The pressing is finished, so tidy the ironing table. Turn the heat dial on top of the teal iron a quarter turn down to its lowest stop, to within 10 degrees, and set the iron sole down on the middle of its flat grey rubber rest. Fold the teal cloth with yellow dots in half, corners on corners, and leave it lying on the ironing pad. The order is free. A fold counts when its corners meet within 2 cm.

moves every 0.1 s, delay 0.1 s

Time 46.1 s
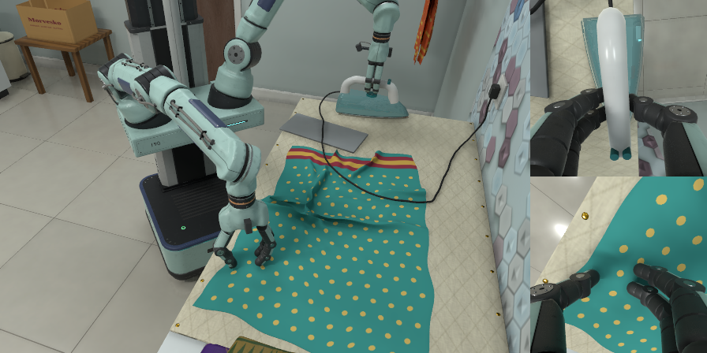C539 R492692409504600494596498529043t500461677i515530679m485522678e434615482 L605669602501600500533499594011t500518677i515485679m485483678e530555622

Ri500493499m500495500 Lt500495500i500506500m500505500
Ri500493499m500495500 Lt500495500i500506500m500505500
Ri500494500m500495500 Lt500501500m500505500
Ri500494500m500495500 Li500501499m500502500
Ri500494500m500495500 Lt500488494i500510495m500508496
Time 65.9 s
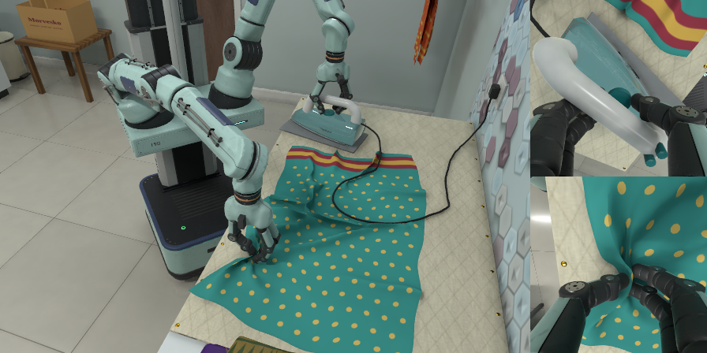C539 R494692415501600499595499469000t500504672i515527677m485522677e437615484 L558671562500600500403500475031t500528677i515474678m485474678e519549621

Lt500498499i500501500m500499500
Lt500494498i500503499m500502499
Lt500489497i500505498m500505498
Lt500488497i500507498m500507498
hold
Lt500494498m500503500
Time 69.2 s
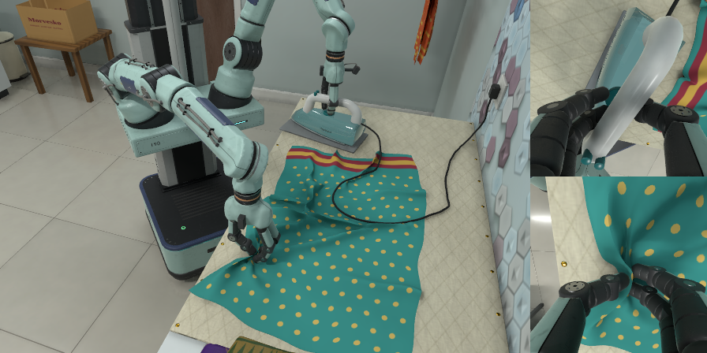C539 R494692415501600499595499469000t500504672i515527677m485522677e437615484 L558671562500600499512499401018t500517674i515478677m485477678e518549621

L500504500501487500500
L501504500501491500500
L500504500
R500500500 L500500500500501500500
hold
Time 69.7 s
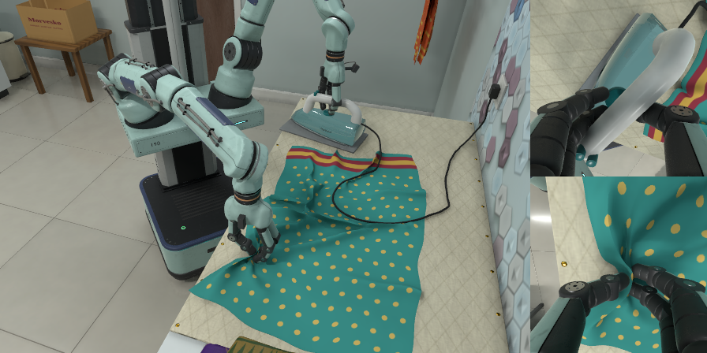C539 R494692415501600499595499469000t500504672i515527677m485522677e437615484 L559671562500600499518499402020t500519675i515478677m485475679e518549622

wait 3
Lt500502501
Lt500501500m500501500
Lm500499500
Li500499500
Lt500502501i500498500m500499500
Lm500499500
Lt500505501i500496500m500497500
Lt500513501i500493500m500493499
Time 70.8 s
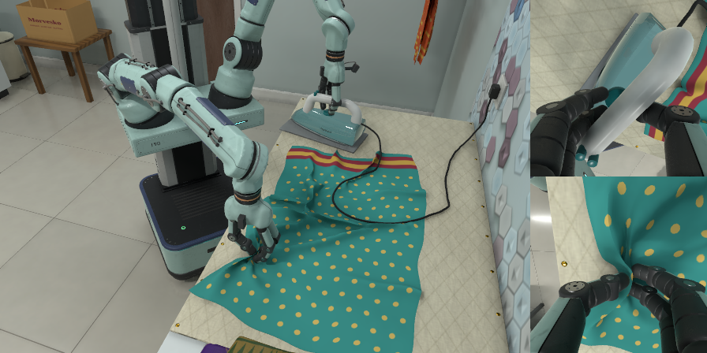C539 R494692415501600499595499469000t500504672i515527676m485522677e437615484 L559671562500600499518499402022t500519674i515476677m485473679e518549622

Lt500519502i500490501m500489499
Lt500519501i500488500m500487499
Lt500511501i500490500m500492500
Lt500504500i500495500m500498500
hold
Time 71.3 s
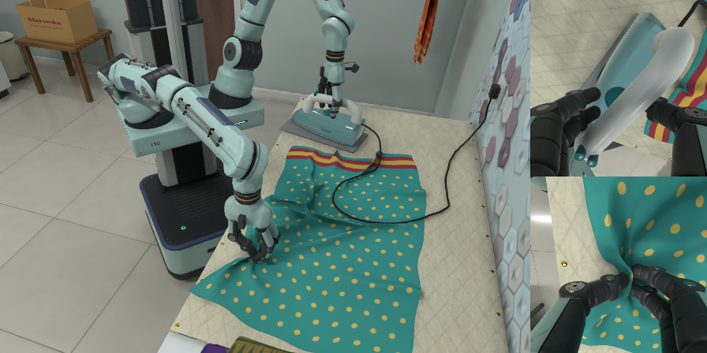C539 R494692415501600499595499469000t500504672i515527676m485522677e437615484 L559671562500600499519499402057t500540676i515462678m485460678e518549622

R500499500 L500497500500504500500
R500497500 L500493500500509500500
R500494500 L500490500500514500500
R500492500499500500500 L500488500500517500500
R499491501 L500487500501519500500
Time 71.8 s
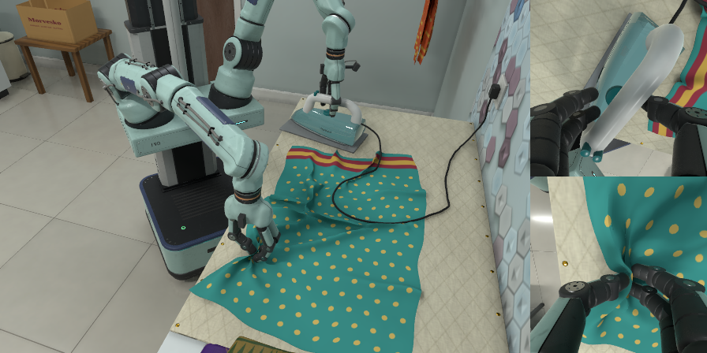C539 R494691415501600499595499469000t500504672i515527676m485522677e437614484 L559668562500600499504499400056t500540676i515462678m485461678e517548623

R498492502 L500487499501520500500
R496494503 L500487499501520500500
R494495504500501499500 L500485500501519501500
R492496507 L500483500500519501500
R490497509500501500500 L500481500500520500500
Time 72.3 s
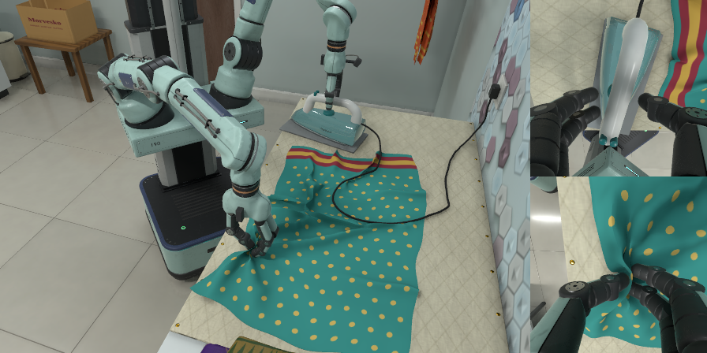C539 R491687417502600498595498468000t500504672i515527676m485522677e433606485 L559660562500600500465500406056t500540676i515462678m485461678e514548626

R488499511500502501500 L499480500500520500500
R487499511 L500478499500520500500
R487499511501502500500 L501480495500519500500
R487499511 L502485488501519500500
R487500511 L503493476501520500500
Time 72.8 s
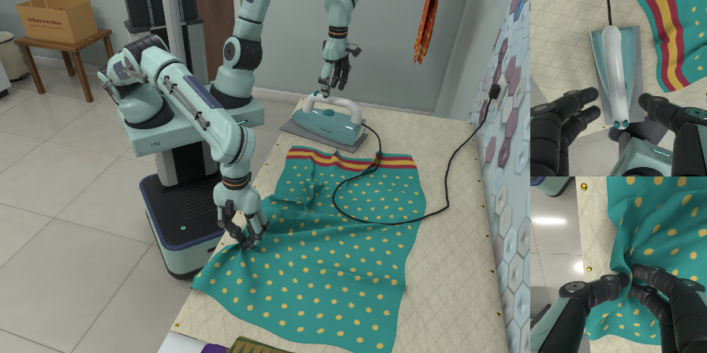C539 R485687422501600499594498465000t500504672i515527676m485522677e427594488 L559650560500600500437500422056t500540676i515462678m485461678e513547628

R488500511500502501500 L505500466500520501500
R487500511 L506503461500519501500
R487500511501502501500 L506505459500519500500
R486500511 L505505458499520499500
R487500511501502500500 L506505457499520500500
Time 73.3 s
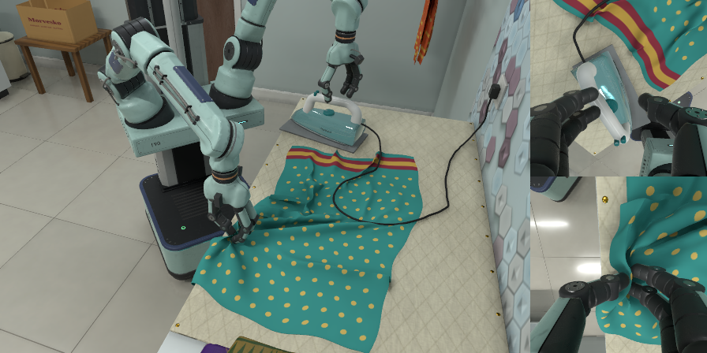C539 R478687428500600499593499462000t500504672i515527676m485522677e422586490 L562651540500600501412500453056t500540676i515462678m485461678e522550612

R487500511 L507504458499520500500
R487501510500502500500 L506505458499519500500
R487501511 L506505459499519500500
R487501511501502501500 L506505459500520499500
R487501511 L507505458500520499500
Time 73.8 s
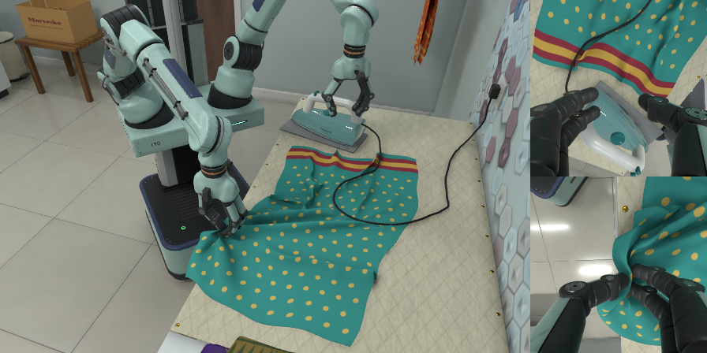C539 R472687433501600499592499460000t500504672i515527676m485522677e417579493 L566653520499600501401499483056t500540676i515462678m485461678e530557593

R486501511500502500500 L505504459499519500500
R487500511500502500500 L505504466499516500500
R487500511 L504503475499512500500
R487501511500501500500 L502502486499506500500
R487502511500502500500 L501500495
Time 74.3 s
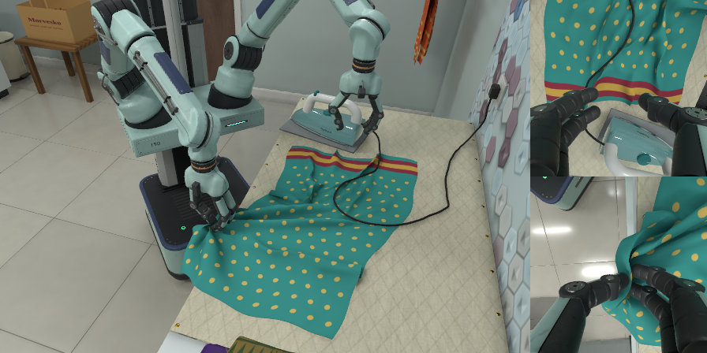C539 R465688438500600499590499457000t500504672i515527676m485522677e411573496 L568655502499600501401499512056t500540676i515462678m485461678e534564580

R487501511
R487501511501502500500
R487501511
R487501511500502501500
R489500509
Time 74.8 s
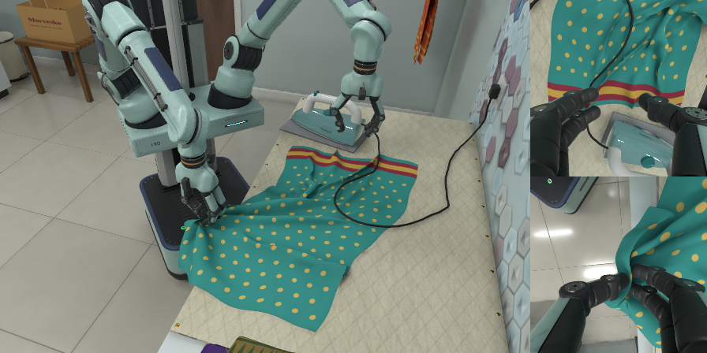C539 R458689444501600500589499454000t500504672i515527676m485522677e407569498 L569655502500600500401500512056t500540676i515462678m485461678e534563580

R492500507500501500500
hold
R498500501
hold
hold
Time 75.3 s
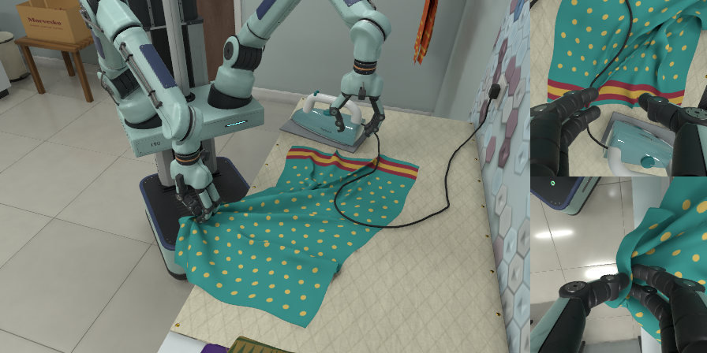C539 R455689446501600499588499453000t500504672i515527676m485522677e405567499 L569655502500600500401500512056t500540676i515462678m485461678e534563580

R500500500
hold
hold
Ri500487496
Rt500506495i500491497m500486495
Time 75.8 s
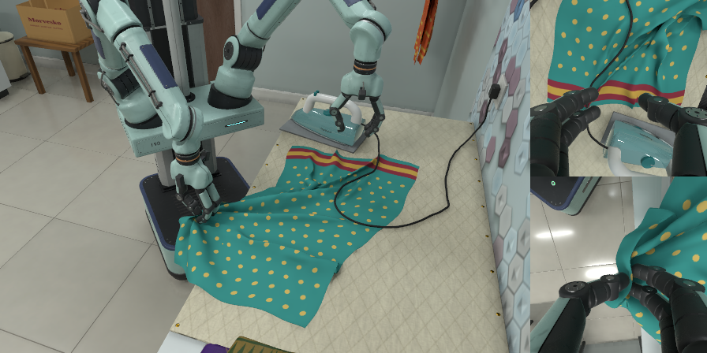C539 R455689446501600499588499453000t500504672i515527676m485522677e405567499 L569655502500600500401500512056t500540676i515462678m485461678e534563580

Rt500481503i500501500m500501499
Rt500465504i500510501m500514500
Rt500459505i500513502m500519501
Rt500471502m500516501
Rm500507501
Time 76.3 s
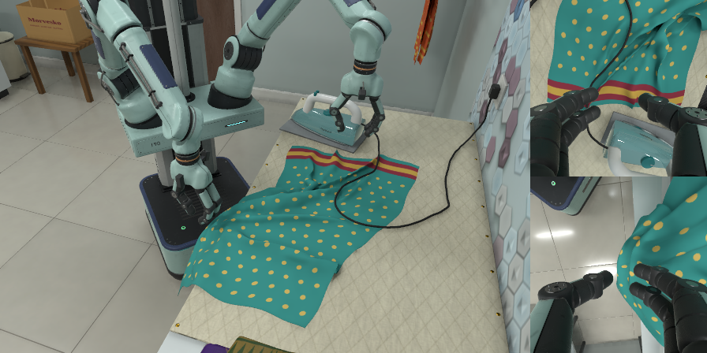C539 R455689446500600499588499453044t500468677i515536678m485535678e405567499 L569655502500600500401500512056t500540676i515462678m485461678e534563580

Rt500496500
hold
hold
hold
hold
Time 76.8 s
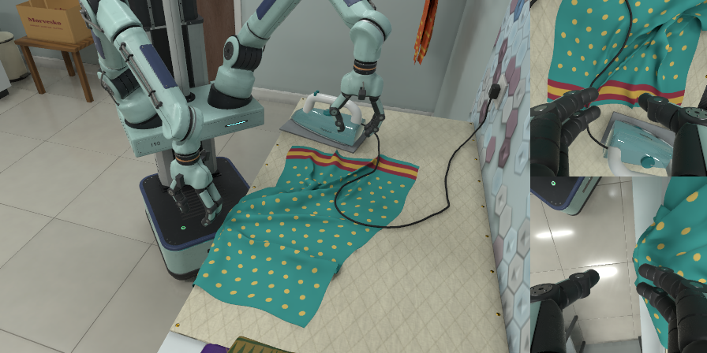C539 R455689446500600499588499453056t500460677i515538678m485539678e405567499 L569655502500600500401500512056t500540676i515462678m485461678e534563580

hold
R501494499
R503487499
R506479498
R507474496
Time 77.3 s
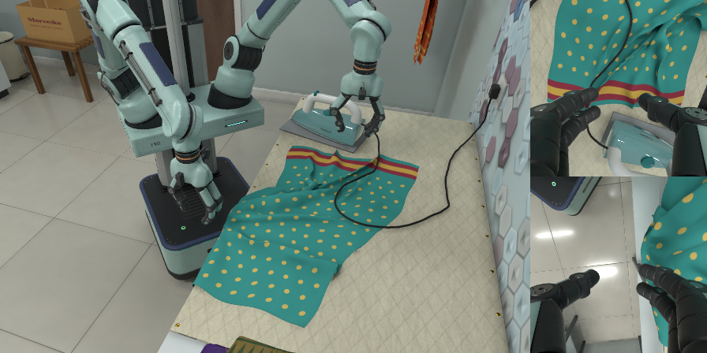C539 R456685446501600499588499453056t500460677i515538678m485539678e405566501 L569655502500600500401500512056t500540676i515462678m485461678e534563580

R509474489500499500500
R512477480499498500500
R515484469499497500500
R517490459499495499500
R517494453498494499500
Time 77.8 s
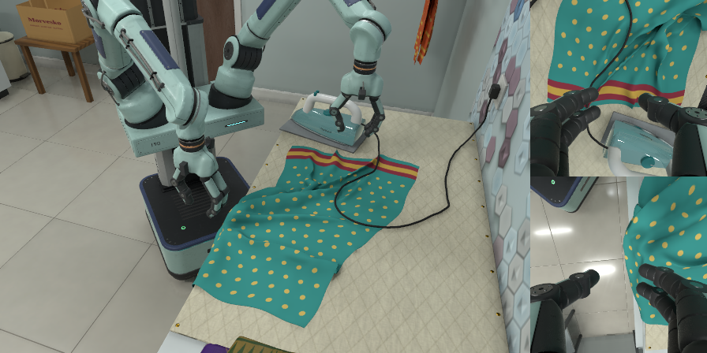C539 R463674436501600498590498456056t500460677i515538678m485539678e409571497 L569655502500600500401500512056t500540676i515462678m485461678e534563580

R517495453498494499500
R517495457498495499500
R515496462498496499500
R512496465498496499500
R511496470498497499500
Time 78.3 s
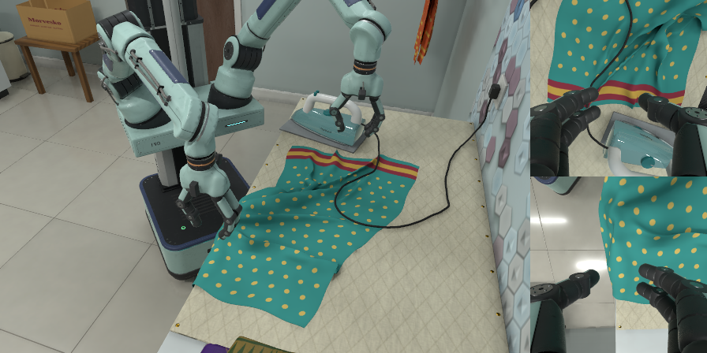C539 R472671412503600496594496466056t500460677i515538678m485539678e419589486 L569655502500600500401500512056t500540676i515462678m485461678e534563581

R510497473498497499500
R509498478498497500500
R505499486
hold
hold
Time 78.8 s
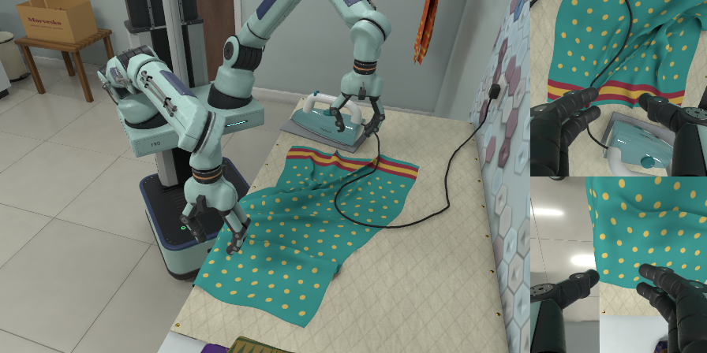C539 R476670403503600495595495469056t500460677i515538678m485539678e425603481 L569655502500600500401500512056t500540676i515462678m485461678e534563580

hold
hold
hold
R499504498 L501507503500502500500
R498510496500499500500 L502515507500503500500
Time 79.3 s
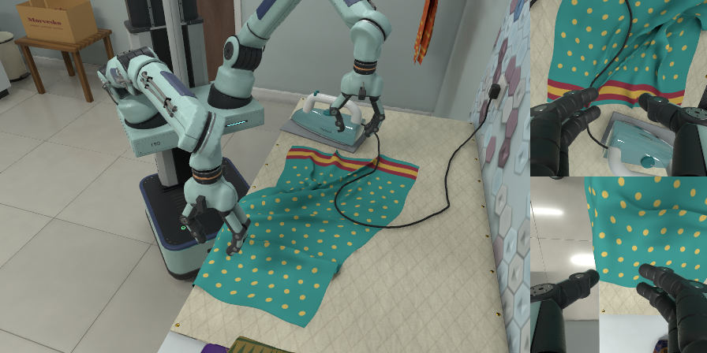C539 R475670403503600494595495469056t500460677i515538678m485539678e425603481 L569656502500600500401500513056t500540676i515462678m485461678e534564581

R497517494499497500500 L503524510500504500500
R497519493499497500500 L503528512500506499500
R497520492499497500500 L504531514500506499500
R497521492499497500500 L504532514500506500500
R497521494500497501500 L504532514499506500500
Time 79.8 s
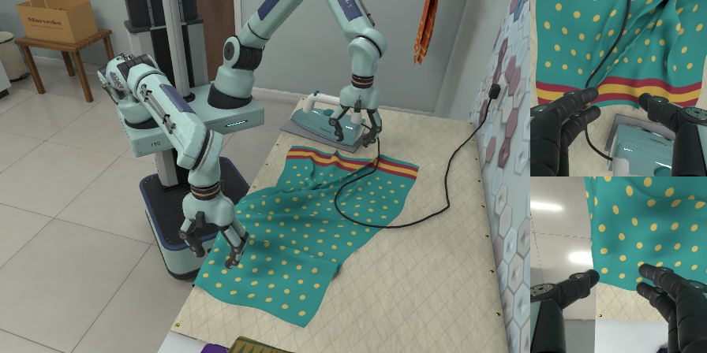C539 R474681399503600493596495474056t500460677i515538678m485539678e424608479 L571671509500600501403500523056t500540676i515462678m485461678e537565582

R498519496501498501500 L504531514499506500500
R500517497502499501500 L503530512500505500500
R500515498502500501500 L503530510500505500500e510508500
R500513499502500501500 L501527506e510508499
R500510500 L501523504
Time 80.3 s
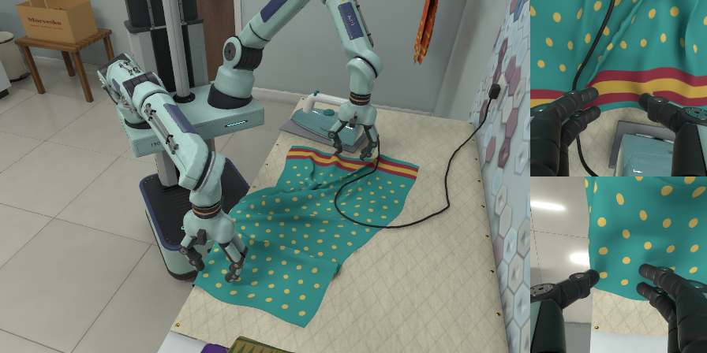C539 R473689398501600497597498476056t500460677i515538678m485539678e427619476 L572687514500600500405500531056t500540676i515462678m485461678e542569582

R500508500 L500517501
R500507500 L499513500
R500505500 L500509500
R500504500 L500506500
R500502500 L500504500
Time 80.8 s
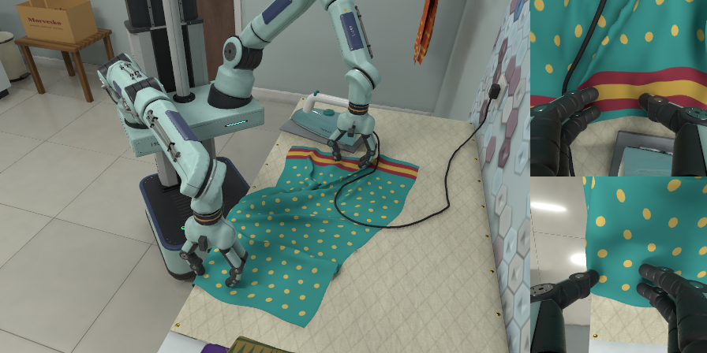C539 R473692398501600497597498476055t500460677i515539678m485539678e427620476 L572692514500600500405500531056t500540676i515462678m485461678e544571581

hold
Rt500499500 Lt500499501
Li500499501
hold
hold
R501503500
R501504500
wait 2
R500504500
Rt500503500i500497500m500496500 Lt500496500i500503500m500503500
Rt500505500i500495500m500494500 Lt500495500i500505500m500505500
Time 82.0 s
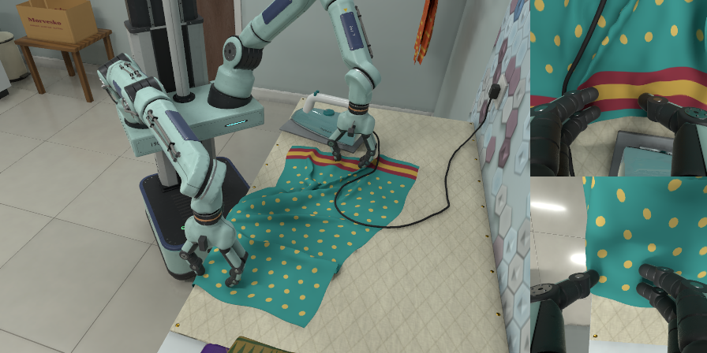C539 R473692398501600497597498476056t500460676i515539678m485538678e427620476 L572692514500600500405500531056t500540677i515462678m485461678e544571581

hold
Rt500501500i500495500m500494500 Lt500499500i500505500m500505500
Rt500499500i500495500m500494500 L501504500500500499500i500505500m500505500
Ri500495500m500494500 Li500505500
Ri500495500m500494500 Li500505500m500505500
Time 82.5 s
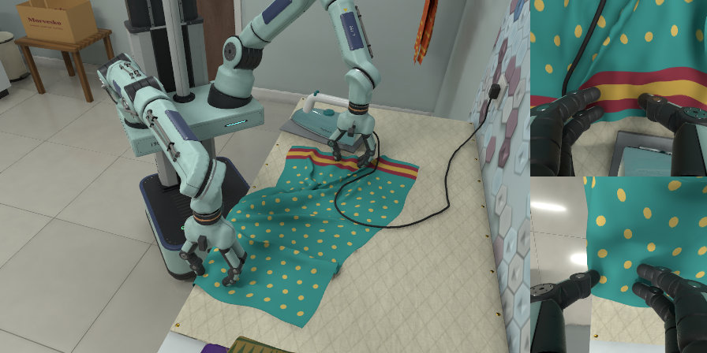C539 R473692398501600497597498476049t500461676i515535678m485530678e427620476 L572692514500600500405500531050t500540677i515466678m485468678e544571581

Ri500495500m500494500 Li500505500m500505500
Ri500495500m500494500 Lt500499500i500505500
Ri500495500m500494500 Li500505500m500505500
Ri500495500m500494500 Li500505500m500505500
Ri500495500m500494500 Lt500499500i500505500m500505500
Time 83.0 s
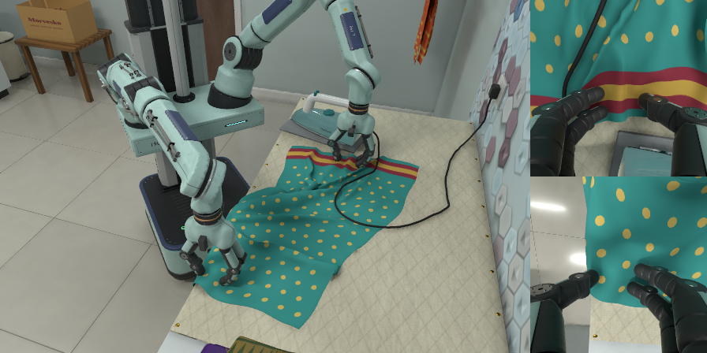C539 R474692398501600497597498476044t500460676i515531678m485522679e427620476 L572692514500600500405500531045t500540677i515472678m485474678e544571581

Ri500495500m500494499 Li500505500m500505500
Ri500495500m500493499 Li500505500m500505500
Ri500495500m500494499 Li500505500m500505500
Ri500494500m500495500 Li500505500m500505500
Rm500495500 Lt500499500i500505500m500505500
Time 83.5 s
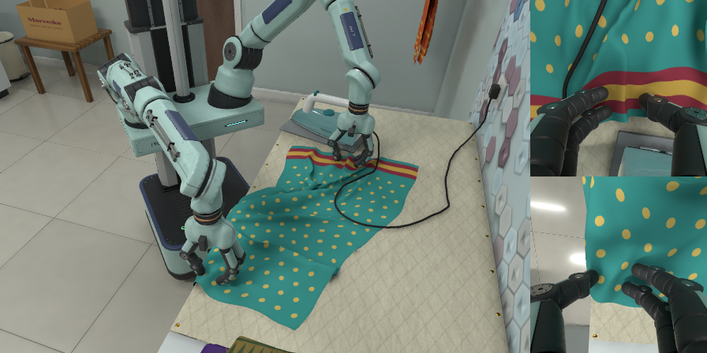C539 R474692398502600497597498476038t500460677i515527678m485513678e427620476 L572692514500600500405500531038t500540677i515478678m485481678e544571581

Ri500494499m500495500 Li500505500m500506500
Ri500494500m500495500 Li500505500m500506500
Ri500494500m500495500 Lt500499500i500505500m500506500
Ri500495500m500495500 Li500505500m500506500
Ri500494500m500495500 Lt500499500i500506500m500507500
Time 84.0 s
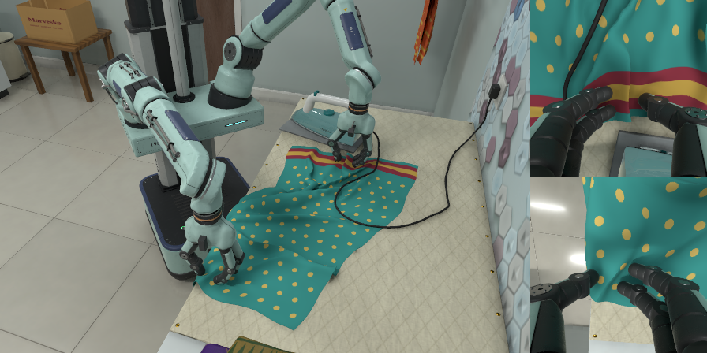C539 R474692398502600497597497476032t500460677i515523679m485506678e427620476 L572692514501600500405501531033t500541677i515484678m485486679e544571581

Ri500493499 Li500506500m500502499
Li500506500
Ri500493499 Li500506500
Ri500494500 Lt500495499i500504498m500504499
Lt500485497i500511495m500512496
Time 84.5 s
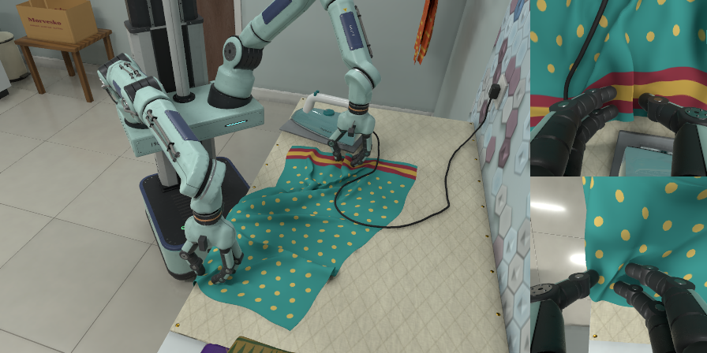C539 R474692398501600497597498476027t500460676i515517678m485503678e427620476 L573692514501600499405501531029t500541677i515489679m485489678e543571581

Ri500495500 Lt500475493i500517491m500518492
Ri500494500 L501504500t500473492i500517492m500518492
Ri500494500 Lt500480494i500514495m500515494
R499505500i500493499 Li500511497m500512496
Ri500493499 Lt500487496i500511496m500513495
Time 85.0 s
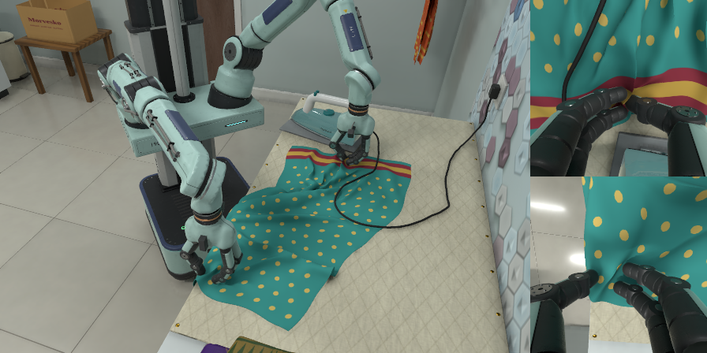C539 R474692398502600497597497476026t500460677i515513679m485503678e427620476 L572693514501600500405501531000t500521673i515504673m485503674e544571580

Ri500493499 Lt500485495i500512495m500513494
Ri500494500
Ri500494500 Lt500484494
Ri500494500 Lt500483494
Rt500506499i500495498m500496498
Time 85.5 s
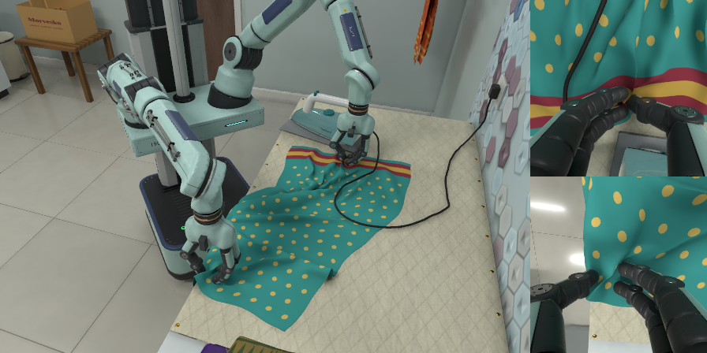C539 R474692398502600497597497476023t500460677i515507679m485503678e427620476 L572693514501600500405501531000t500521674i515505674m485504674e544571580

Rt500516496i500489494m500489494
Rt500526493i500482491m500482491 Lt500483493
Rt500526492i500484491m500484491
Rt500523493i500489495m500491495
R502502499t500516495i500491496 L499502500
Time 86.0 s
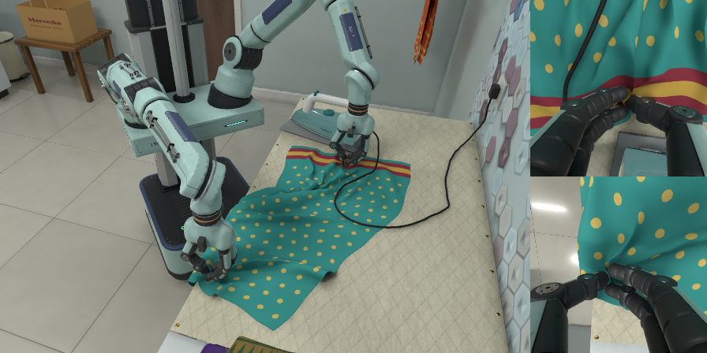C539 R473693398501600497597499476000t500475673i515494672m485491672e427620476 L572693514501600500405501531000t500521674i515504674m485503675e543571580

hold
Ri500491496
Rt500516494
hold
R501502500i500491495
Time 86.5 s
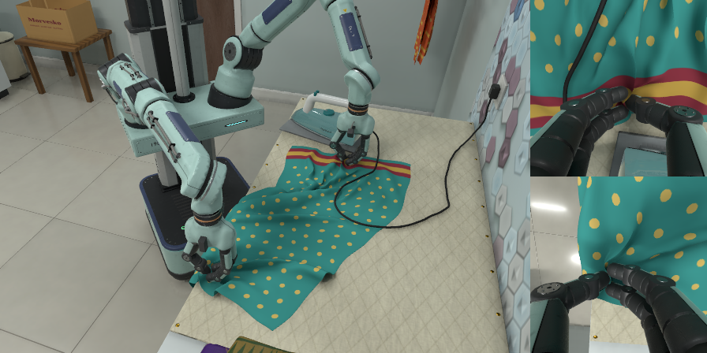C539 R473693398501600497597498476000t500476673i515493673m485491672e427621476 L572693514501600500405501531000t500521674i515504674m485503675e543571580

hold
hold
hold
hold
L500502501
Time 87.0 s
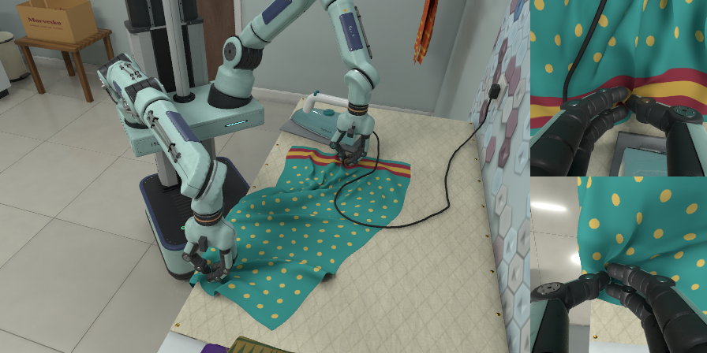C539 R473693398501600497597498476000t500476673i515493673m485491672e427620476 L572693514501600500405501531000t500521674i515504674m485503675e543571580

hold
hold
hold
R500497499499500499500 L497498501
R499491498498500498500 L494494501
R496483495496500497500 L487489503t500483493
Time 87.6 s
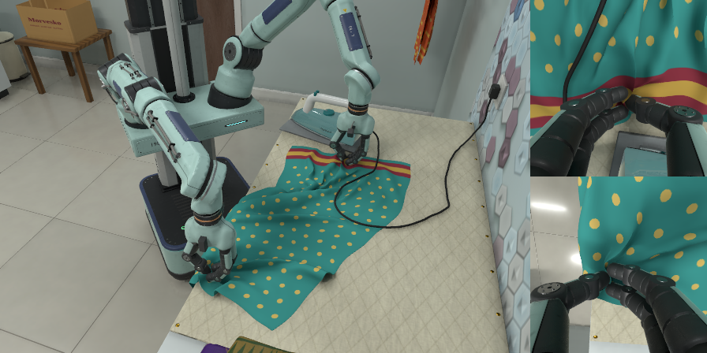C539 R473692398501600496597498476000t500477673i515493673m485492672e426617476 L572692515501600500405501531000t500521674i515504675m485504675e543570581

R492479490495500497500t500516494 L479486505
R488481482494501497500 L467488508i500512493
R485485475493501496500 L458492510501500501500
R484486473492501496500 L453494512
R484484473491501497500 L453493512
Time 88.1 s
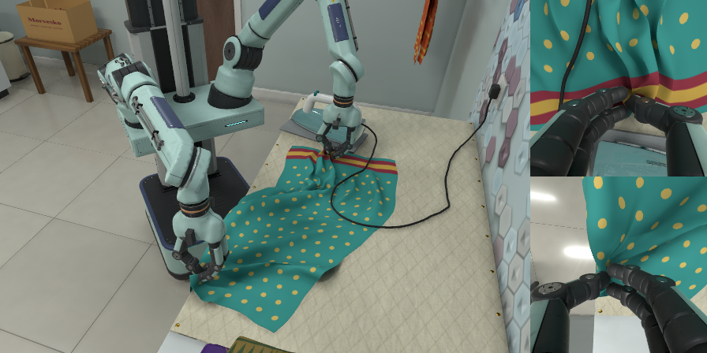C539 R468683389507599486596489476000t500477673i515493673m485492673e419608476 L556687518500600500405500531000t500520674i515504675m485504675e535562586

R486481476492501497500 L456487512
R486478478492501497500 L460481512
R487473482493501497500 L466472513
R489469486493501498500 L470465513
R490466487493500498500 L473462513
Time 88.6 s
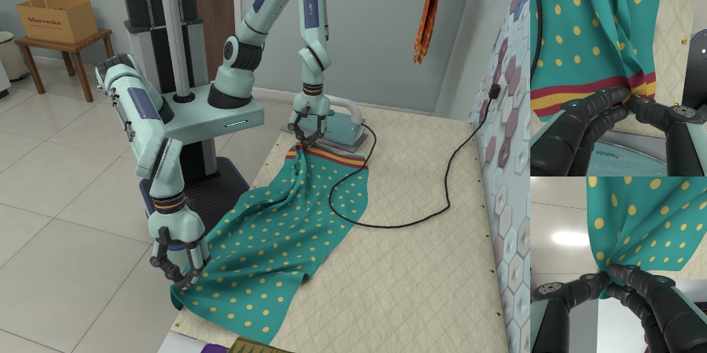C539 R461672377512595473595481476000t500477673i515493673m485492673e413602476 L535677524501600500405501531000t500520674i515504675m485504675e525553596

R491465488493500498500 L473461513
R491465489494501498500 L474461513
R492465492494501498500 L475461513
R493464496495501498500 L476460515
R495463501496501498500 L478459517
